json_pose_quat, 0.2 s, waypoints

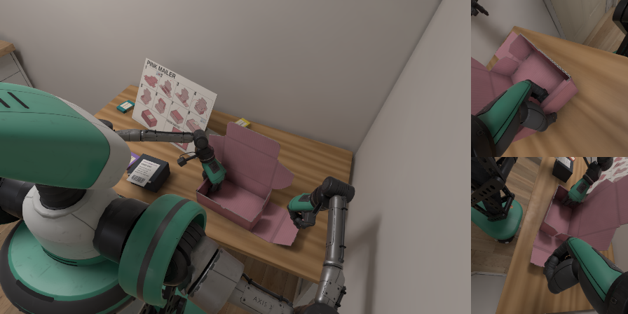R 329 -453 154, -12 -28 -95, 34 89 -30, 0, tips 25 47 83, 17 54 126, 6 43 78, -10 40 67, -22 38 60. L 438 -89 22, 8 21 -98, 33 92 22, 5, tips 15 -34 124, 23 -55 125, 6 -53 123, -10 -43 56, -22 -42 51. Base. Camera -160 -376 937, 64 20 -74, 37 -93 6
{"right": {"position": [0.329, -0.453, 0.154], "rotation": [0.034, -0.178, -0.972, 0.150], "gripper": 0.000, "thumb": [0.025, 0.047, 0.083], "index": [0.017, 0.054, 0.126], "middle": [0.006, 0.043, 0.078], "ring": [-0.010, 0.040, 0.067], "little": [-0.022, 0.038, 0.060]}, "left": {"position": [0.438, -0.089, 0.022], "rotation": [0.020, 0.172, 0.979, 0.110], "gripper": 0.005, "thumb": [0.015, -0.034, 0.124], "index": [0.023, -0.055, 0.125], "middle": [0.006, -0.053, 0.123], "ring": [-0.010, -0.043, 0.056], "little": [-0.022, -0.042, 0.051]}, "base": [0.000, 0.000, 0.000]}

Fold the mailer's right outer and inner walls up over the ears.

{"right": {"position": [0.330, -0.453, 0.154], "gripper": 0.015, "thumb": [0.054, 0.085, 0.085], "index": [0.021, 0.131, 0.108], "middle": [0.004, 0.114, 0.121], "ring": [-0.015, 0.086, 0.115], "little": [-0.030, 0.059, 0.094]}, "left": {"position": [0.438, -0.087, 0.016], "rotation": [0.019, 0.172, 0.979, 0.111], "gripper": 0.000, "thumb": [0.015, -0.052, 0.117], "index": [0.022, -0.048, 0.122], "middle": [0.005, -0.049, 0.121], "little": [-0.022, -0.042, 0.052]}}
